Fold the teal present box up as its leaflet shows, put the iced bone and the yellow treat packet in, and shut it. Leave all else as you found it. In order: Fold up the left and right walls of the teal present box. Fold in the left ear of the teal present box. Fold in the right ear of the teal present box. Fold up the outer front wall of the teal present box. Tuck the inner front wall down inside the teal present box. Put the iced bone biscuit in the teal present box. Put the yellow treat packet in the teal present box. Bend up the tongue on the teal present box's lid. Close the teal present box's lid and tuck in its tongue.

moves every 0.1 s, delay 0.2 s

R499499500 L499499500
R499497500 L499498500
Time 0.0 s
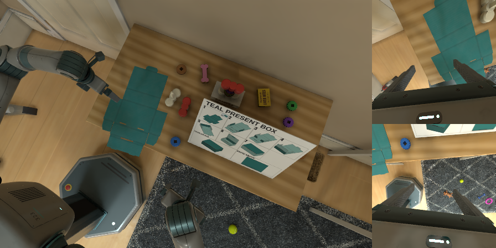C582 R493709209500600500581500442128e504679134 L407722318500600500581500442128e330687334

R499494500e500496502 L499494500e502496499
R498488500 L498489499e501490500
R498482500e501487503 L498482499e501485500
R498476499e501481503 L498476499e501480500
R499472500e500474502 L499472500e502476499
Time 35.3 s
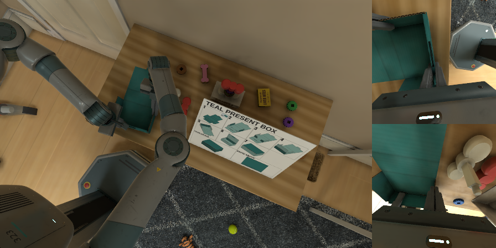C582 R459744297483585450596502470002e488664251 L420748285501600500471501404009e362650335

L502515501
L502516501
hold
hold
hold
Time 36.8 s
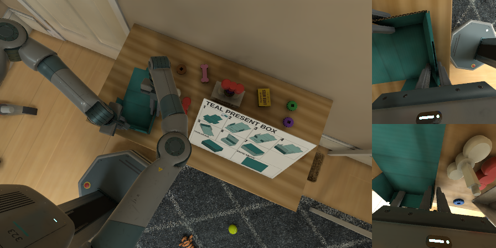C582 R459745297482585450595502470026e489664250 L421749285500600500471500404023e363651335

R491461515
R474467519499500500517
R458481521
R450491521498500499517
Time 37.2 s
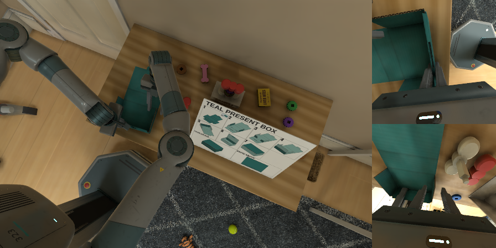C582 R460736299482585450595503470048e490659252 L421749285500600500471500404010e363651335

R446498521498500499500
R444501521498500499517
R444505519
R447511514499500500500
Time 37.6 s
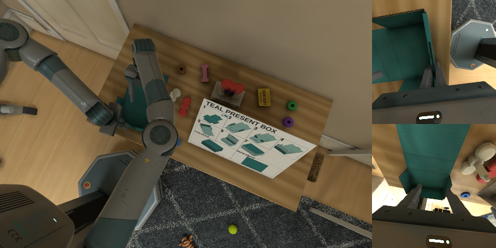C582 R444730306483584448595501470082e477657260 L420749285500600500471500404009e363651335

R461525502499500500500
R478537490
R498533486
R511520488
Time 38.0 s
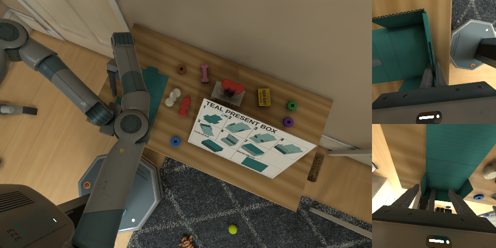C582 R428732311483583447595501470099e457657266 L420749285500600500471500404009e363651335

R515508493
R513500495501500500496
R507483497502500501500
R505468497504500501476
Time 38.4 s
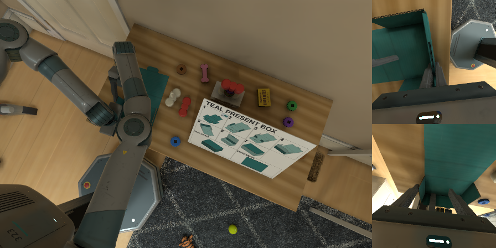C582 R427741307483583447595500470099e460662264 L421749285500600500471500404010e363651335

R507469491508501503500
R513479483512502505500
R516492476515503506480 L499504501
R518497471518504508500
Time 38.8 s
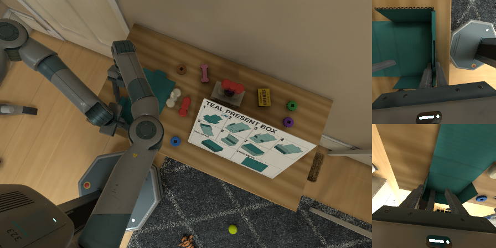C582 R428733306482585451595502470075e471659261 L421748285501600501470501405012e363650335

R519499466520504508480
R521500463522504509500
R521499463523504510480
R522499461522504510500
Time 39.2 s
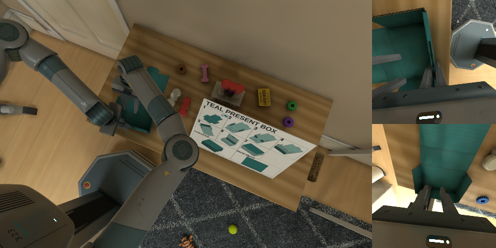C582 R433731299476591466594513468040e497661246 L420749285500600500471500404009e363651335

R522500463523504510485
R520508467521504509500
R517516471518503507500
R511519481511502505500
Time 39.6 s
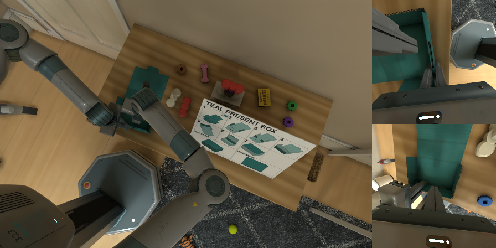C582 R440731285465594496590532470000e518666221 L420749285500600501470501404009e363651335

R506518491
R503515498
R503516498
R503516498
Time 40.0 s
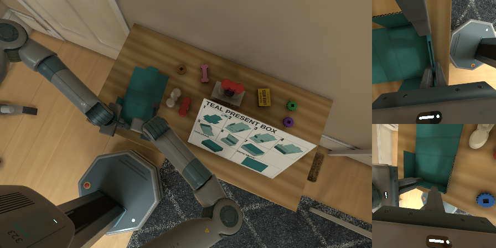C582 R444734278460591512587542474000e525671202 L420749284500600500471500404009e363651335

hold
hold
hold
hold
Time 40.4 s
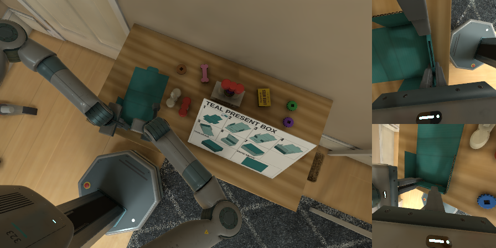C582 R444735278458590513586544474000e525671201 L420749284500600500471500404009e363651335

hold
hold
L503501501
hold
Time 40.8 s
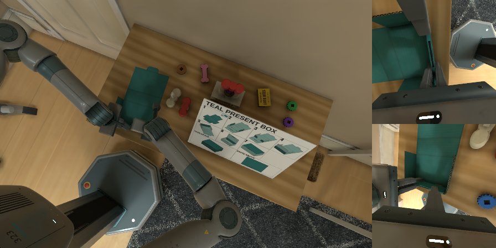C582 R444735278458590513586544474000e525671201 L420749285500600500471500404010e363651335

hold
R503515497
hold
hold
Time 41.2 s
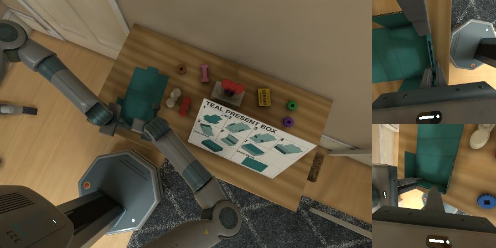C582 R444735278458590513586544474000e525671201 L420749285500600500471500404010e363651335

hold
hold
hold
hold
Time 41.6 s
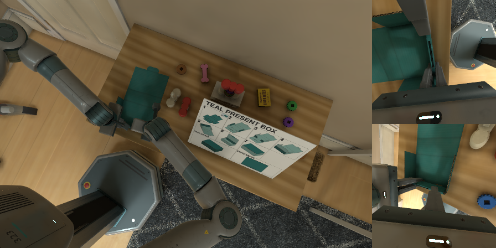C582 R444735278458590513586544474000e525671201 L420749285500600500471500404010e363651335

hold
hold
hold
hold
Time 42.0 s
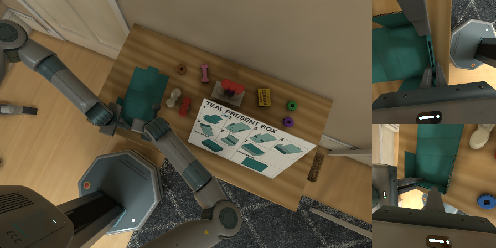C582 R444735278458590513586544474000e525671201 L420749285500600500471500404010e363651335

hold
hold
hold
hold
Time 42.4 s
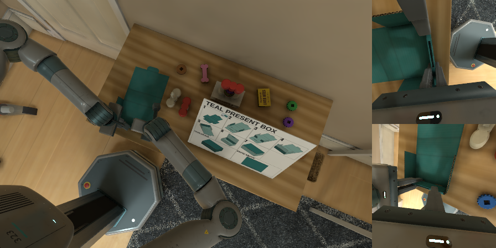C582 R444735278458590513586544474000e525671201 L420749285500600500471500404010e363651335

hold
hold
hold
hold
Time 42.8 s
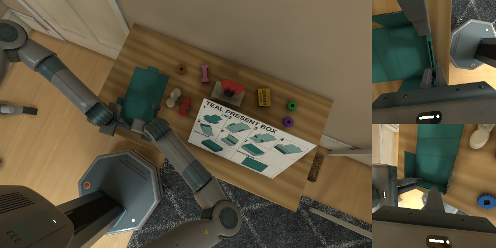C582 R444735278458590513586544474000e525671201 L420749285500600500471500404010e363651335

hold
hold
hold
hold
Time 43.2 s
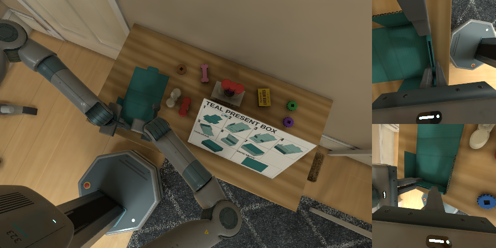C582 R444735278458590513586544474000e525671201 L420749285500600500471500404010e363651335

hold
hold
hold
hold
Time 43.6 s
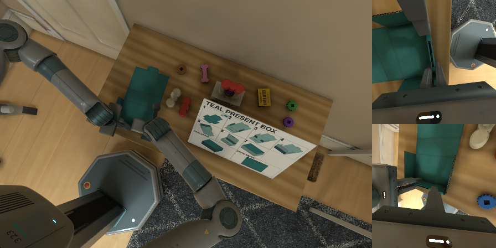C582 R444735278458590513586544474000e525671201 L420749285500600500471500404010e363651335

hold
hold
hold
hold
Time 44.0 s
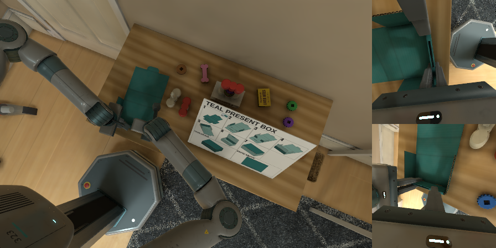C582 R444735278458590513586544474000e525671201 L420749285500600500471500404010e363651335

hold
hold
hold
hold
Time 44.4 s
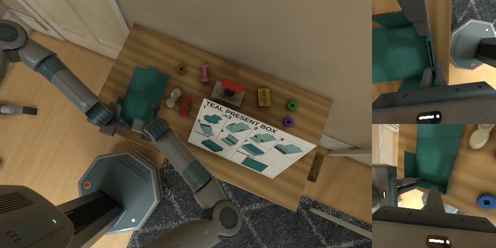C582 R444735278459590513586544474000e525671201 L420749285500600500470500404010e363651335

hold
hold
hold
hold
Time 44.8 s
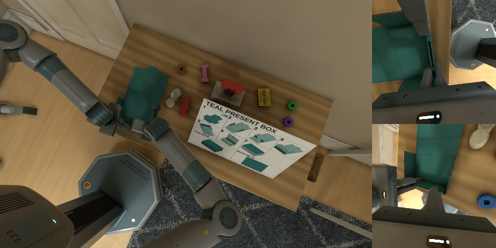C582 R444735278459590513586544474000e525671201 L420749285500600500470500404010e363651335

hold
hold
hold
hold
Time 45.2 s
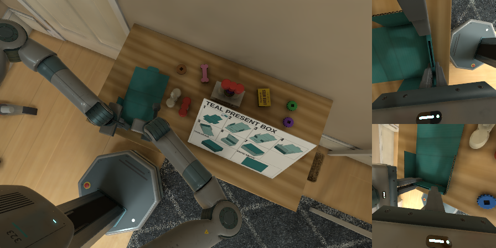C582 R444735278459590513586544474000e525671201 L420749285500600500470500404010e363651335

hold
hold
hold
hold
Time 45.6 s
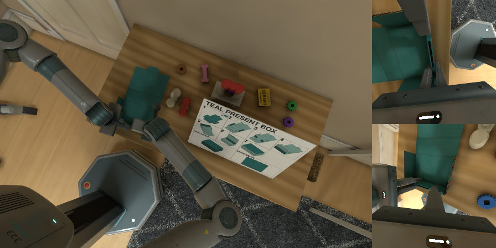C582 R444735278459590513586544474000e525671201 L420749285500600500470500404010e363651335

hold
hold
hold
hold
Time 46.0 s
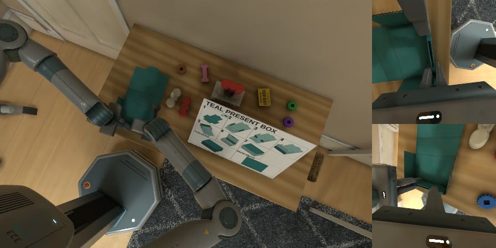C582 R444736278459590513586543474000e525671201 L420749285500600500470500404011e363651335

hold
hold
hold
hold
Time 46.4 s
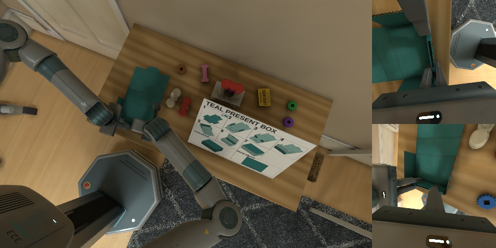C582 R444736278459590513586543474000e525671201 L420749285500600500470500404011e363651335

hold
hold
hold
hold
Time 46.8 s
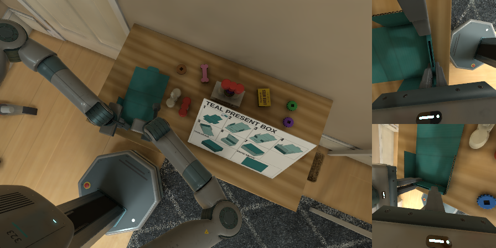C582 R444736278459590513586543474000e525671201 L420749285500600500470500404011e363651335

L502500501500500500515
hold
hold
hold
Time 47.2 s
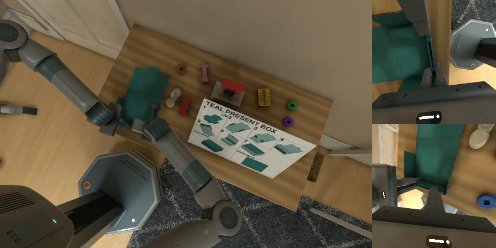C582 R444736278459590513586543474000e525671201 L420749285500600500470500404022e363651335

hold
hold
hold
hold
